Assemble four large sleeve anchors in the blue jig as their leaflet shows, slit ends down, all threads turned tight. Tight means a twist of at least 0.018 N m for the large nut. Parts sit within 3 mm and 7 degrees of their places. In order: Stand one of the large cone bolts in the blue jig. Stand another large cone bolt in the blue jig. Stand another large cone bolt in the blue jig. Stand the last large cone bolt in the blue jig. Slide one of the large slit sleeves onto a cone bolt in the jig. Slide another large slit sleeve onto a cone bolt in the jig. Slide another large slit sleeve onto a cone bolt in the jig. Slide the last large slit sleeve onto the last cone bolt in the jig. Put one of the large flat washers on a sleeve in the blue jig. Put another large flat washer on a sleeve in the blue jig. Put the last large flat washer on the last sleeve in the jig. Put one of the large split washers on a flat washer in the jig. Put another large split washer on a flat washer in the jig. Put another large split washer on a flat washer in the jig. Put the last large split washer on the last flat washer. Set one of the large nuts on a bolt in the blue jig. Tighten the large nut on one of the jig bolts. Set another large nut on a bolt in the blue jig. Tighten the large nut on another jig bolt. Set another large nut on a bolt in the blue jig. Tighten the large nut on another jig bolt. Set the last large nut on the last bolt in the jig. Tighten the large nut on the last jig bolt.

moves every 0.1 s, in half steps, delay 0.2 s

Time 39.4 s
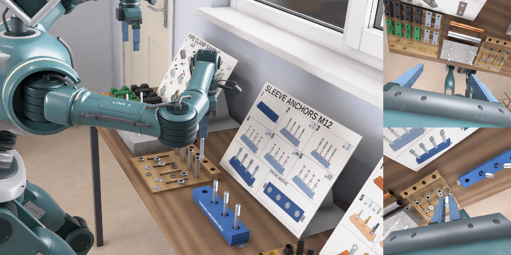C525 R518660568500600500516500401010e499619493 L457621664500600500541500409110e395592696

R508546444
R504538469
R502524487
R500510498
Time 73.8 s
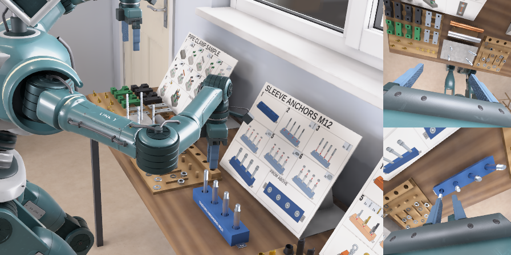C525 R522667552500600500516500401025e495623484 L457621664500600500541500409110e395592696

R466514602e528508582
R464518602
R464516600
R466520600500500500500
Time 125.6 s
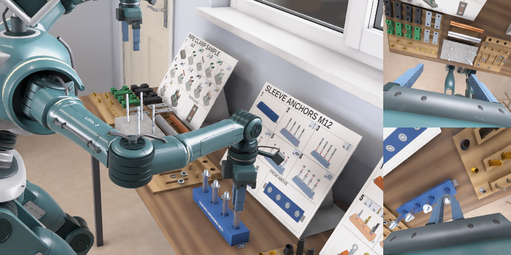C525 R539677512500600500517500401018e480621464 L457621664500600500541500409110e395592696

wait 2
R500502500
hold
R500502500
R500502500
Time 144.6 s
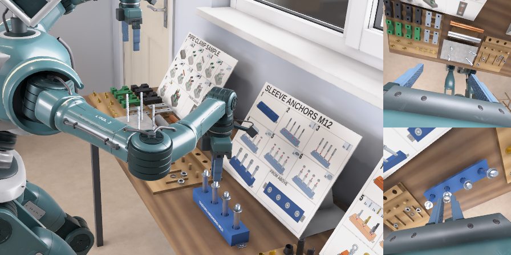C525 R525673539500600500516500401018e488623473 L457621664500600500541500409110e395592696

R500510500
R500506500
hold
hold
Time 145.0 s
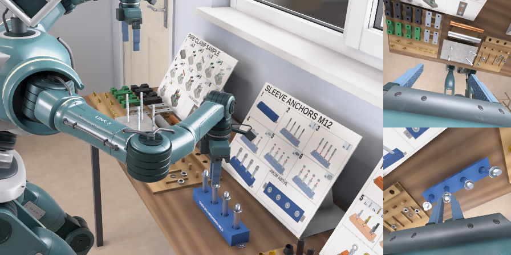C525 R525675539500600500516500401018e488623473 L457621664500600500541500409110e395592696

R500506500
R500510500
R500514500
R500512500
hold
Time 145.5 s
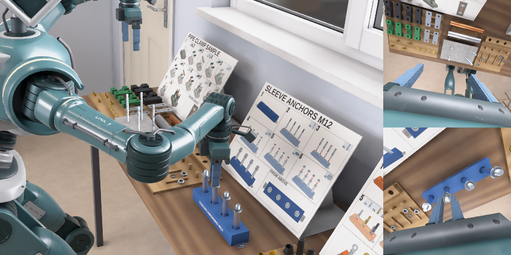C525 R525677539500600500516500401018e488624473 L457621664500600500541500409110e395592696

hold
hold
hold
R500502498
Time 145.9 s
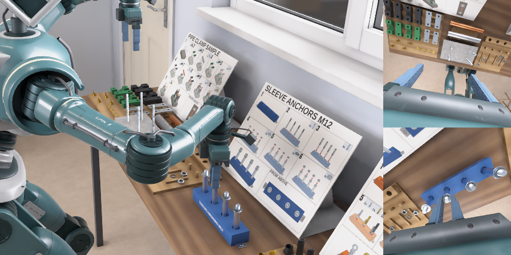C525 R525678539500600500516500401018e488624473 L457621664500600500541500409110e395592696

R500504498
hold
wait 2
R500504500500500500513
hold
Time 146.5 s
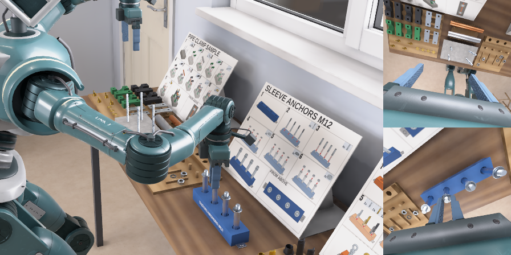C525 R525678539500600500516500401018e488624473 L457621664500600500541500409110e395592696

hold
hold
R500496500
R500486500
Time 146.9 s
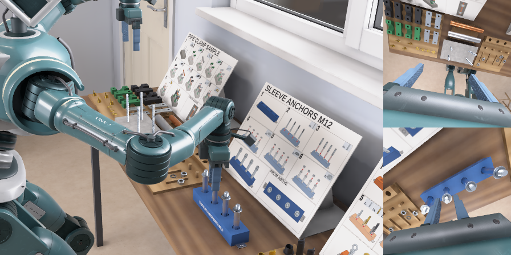C525 R525679539500600500516500401031e488624473 L457621664500600500541500409110e395592696

R500472502
R499456504500502500500
R492448514500510500500
R477464539500526500500
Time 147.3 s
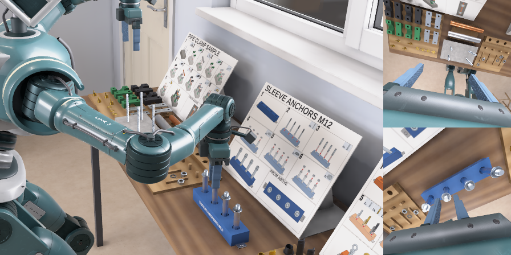C525 R525675539500600500516500401031e488623473 L457621664500600500541500409110e395592696

R459490565500542500500
R448510581498554500500
R443520586498560500500
R443530586500560500500
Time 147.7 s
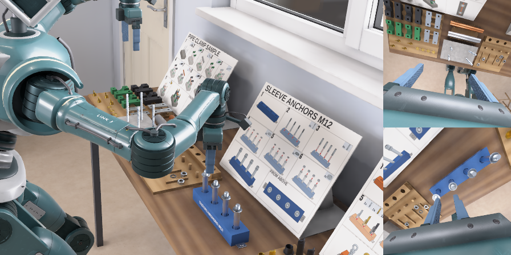C525 R519669548500600500494500400031e492624480 L457621664500600500541500409110e395592696

R443536586500560500500
R444542584500560500500
R446546581500560498500
R452554572500558498500
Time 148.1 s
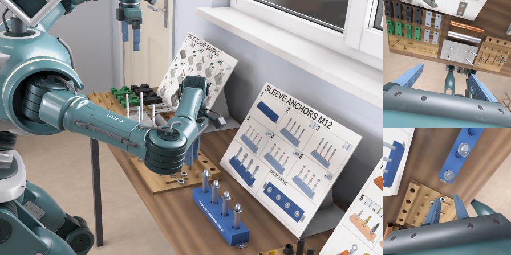C525 R507675566500600500452500412031e497630493 L457621664500600500541500409110e395592696

R460558560500552500500
R474550537500538500500
R487536519500526500500
R497518507
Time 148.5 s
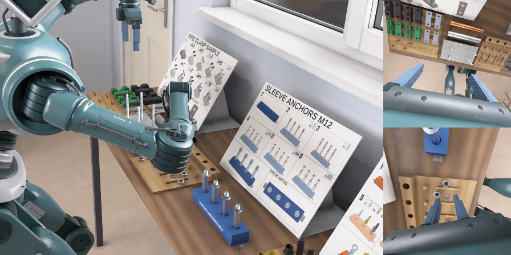C525 R497686580500600499423499437031e498637505 L457621664500600500541500409110e395592696

R500508500502504500500
hold
hold
hold
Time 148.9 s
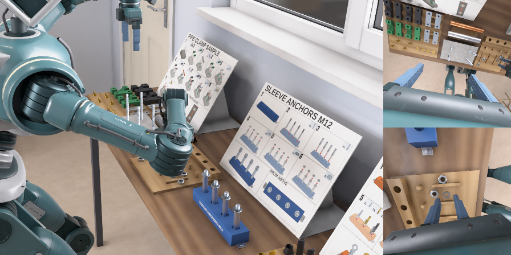C525 R496690581500600500418500443031e498639505 L457621664500600500541500409110e395592696

R498508502500498500492
R497518505
R497524505
R500526502
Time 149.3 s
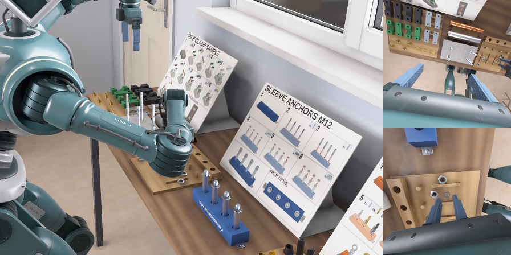C525 R496691581500600500418500443023e497640506 L457621664500600500541500409110e395592696

R500526500
R500522500
R500512500
hold
